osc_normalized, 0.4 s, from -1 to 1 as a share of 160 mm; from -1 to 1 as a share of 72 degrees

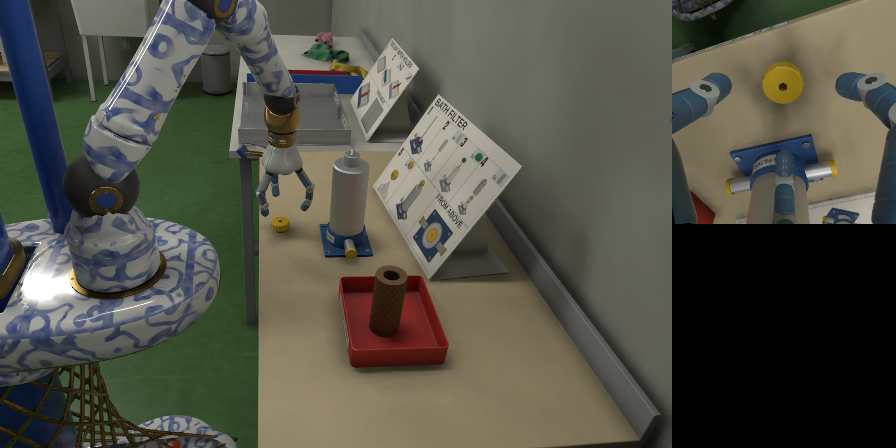R 371 262 78, 0 0 -100, 76 64 0, 88, tips 0 -53 146, 45 26 147, -45 26 146. Base. Camera 271 -787 691, 18 82 -54, 98 -18 6

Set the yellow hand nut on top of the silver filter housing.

[-0.012, 0.001, -0.133, 0.000, 0.000, 0.000, -0.04, 0.000, 0.040, 0.000, -0.030, -0.014, 0.000, 0.036, -0.027, 0.000, 0.000, 0.000, 0.000]
